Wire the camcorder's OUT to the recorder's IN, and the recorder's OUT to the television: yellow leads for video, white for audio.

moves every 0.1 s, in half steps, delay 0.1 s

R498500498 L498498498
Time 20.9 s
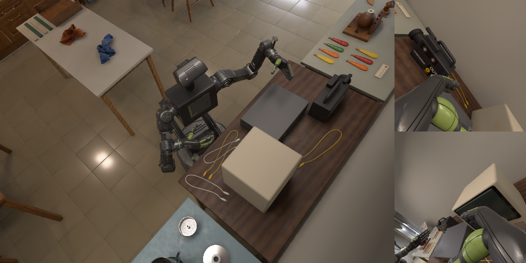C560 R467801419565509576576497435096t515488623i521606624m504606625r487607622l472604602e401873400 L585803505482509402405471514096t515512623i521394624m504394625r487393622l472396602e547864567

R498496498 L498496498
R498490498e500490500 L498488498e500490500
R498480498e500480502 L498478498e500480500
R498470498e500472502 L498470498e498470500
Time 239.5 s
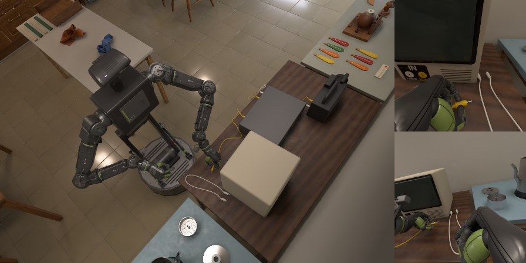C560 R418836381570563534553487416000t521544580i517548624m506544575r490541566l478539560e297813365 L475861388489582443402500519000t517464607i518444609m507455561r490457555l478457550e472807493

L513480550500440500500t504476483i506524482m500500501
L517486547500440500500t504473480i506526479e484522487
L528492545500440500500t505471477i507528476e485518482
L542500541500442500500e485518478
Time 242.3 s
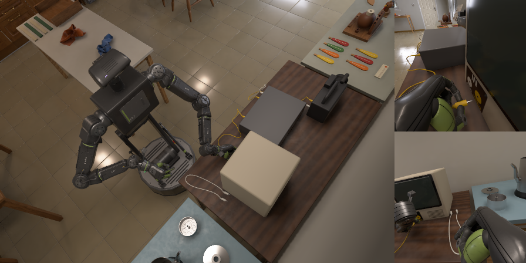C560 R418836381570563534553487416000t521544580i517548624m506544575r490541566l478539560e297813365 L508867404544583465438500422000t517464607i519444609m507455562r490457556l478458550e462814475

L509498497
L507498495
L507496495
L507496497
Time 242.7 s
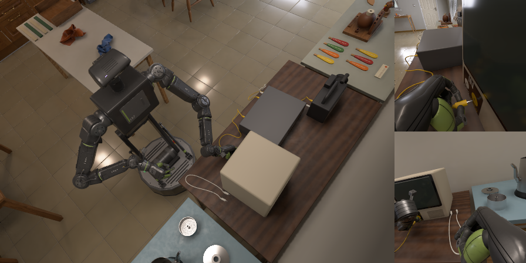C560 R418836381570563534553487416000t521544580i517548624m506544575r490541566l478539560e297813365 L510866403544583465438500421000t517464607i519444609m507455562r490457556l478458550e462814473

L506498499
L506498499t503485491m500500501
L505498497
L505498497t504482489i503518488
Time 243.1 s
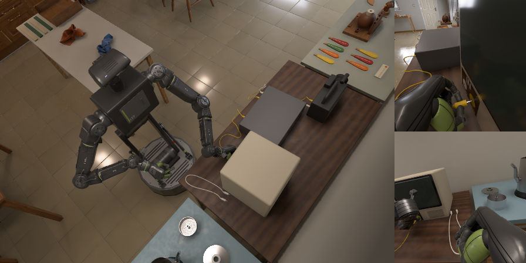C560 R418836381570563534553487416000t521544580i517548624m506544575r490541566l478539560e297813365 L511867402544583466438500421000t516464607i519444609m507455562r490457556l478458550e462814472

L500498502t505479486i504520485
hold
hold
Li505520486
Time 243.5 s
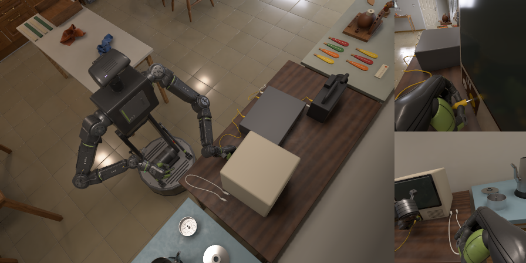C560 R418836381570563534553487416000t521544580i517548624m506544575r490541566l478539560e297813365 L511867402544583465438500421000t517464607i518444609m507455563r490457556l478458550e462814472

hold
hold
L497496506t505476483i506523482
L493496507t505473480i507525479
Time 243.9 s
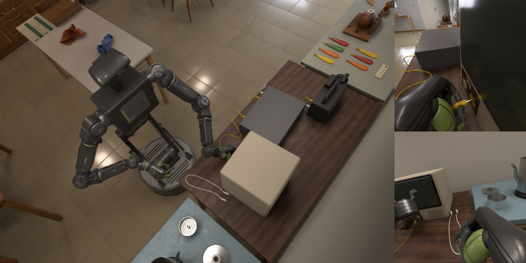C560 R418836381570563534553487416000t521544580i517548624m506544575r490541566l478539560e297813365 L510866402544583465438500421000t518464607i518444609m507455563r490457556l478458550e462814473

L491498509
L490498511t503477485i505522484m500500499r500500499l500499500
L493498507t502481488i504519487m500499498r500499498l500499499
Lt502485491i503515490r500499499
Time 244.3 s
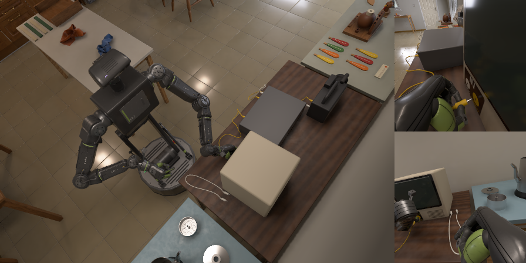C560 R418836381570563534553487416000t521544580i517548624m506544575r490541566l478539560e297813365 L509866404544583465438500421000t518464607i519444609m507455562r490456555l477458550e462814474

Lm500500499l501500500
Lm500501501r500500501
hold
L502500500500504500500
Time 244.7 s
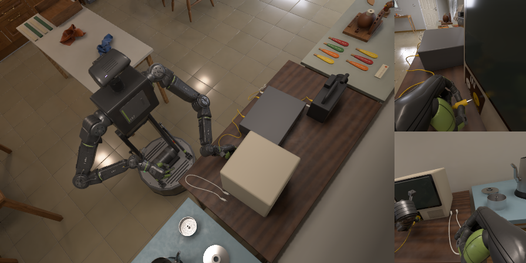C560 R418836381570563534553487416000t521544580i517548624m506544575r490541566l478539560e297813365 L509867404544583465438500421000t518464607i519444609m507455562r490456555l478458550e462815474

L504502499500508500500
L507502497
L507500497
L507498497
